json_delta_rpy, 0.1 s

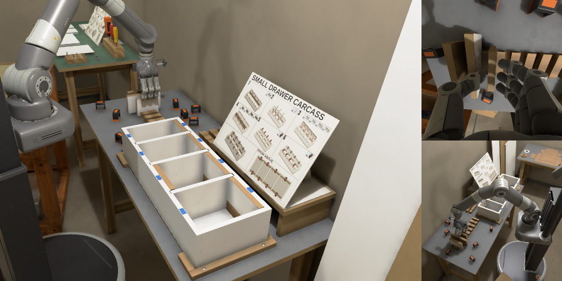R 633 131 114, 1 3 -100, -30 -95 -3, 22, tips 0 -24 175, 30 22 178, 0 21 178, -30 22 178. Base. Camera -378 -1221 835, 64 58 -50, 69 -72 5

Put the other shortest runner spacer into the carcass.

{"arm": {"position": {"x": 0.2, "y": 0.2, "z": -6.5}, "grip": 0.09}}
